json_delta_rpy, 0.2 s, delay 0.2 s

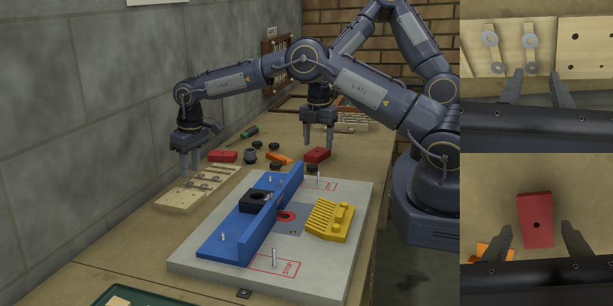R 412 -153 51, 0 1 -100, -96 28 0, 68. L 694 179 64, 12 -2 -99, 18 98 0, 36. Base. Camera 141 1087 503, 40 -85 -35, -91 -40 -6

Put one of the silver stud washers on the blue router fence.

{"left": {"position": {"x": 0.6, "y": -1.1, "z": -1.6}}}
